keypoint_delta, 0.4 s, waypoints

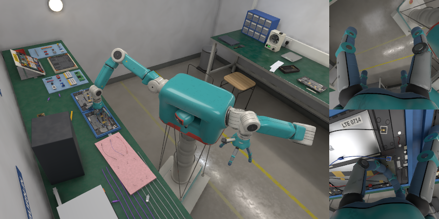R -408 1169 1213, -1 100 0, 43 0 90, 0, tips 0 -5 111, 94 0 110, 0 5 111, -95 0 109. L 398 843 649, 0 100 0, -84 0 55, 126, tips 0 73 123, 73 0 123, 0 -73 123, -73 0 123. Base. Camera 1181, 5 67 74, 100 -7 0

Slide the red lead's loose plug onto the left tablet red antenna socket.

R500491500500501500500501500t500503498i493500506m500495497r507500506 L499500500 B500500500
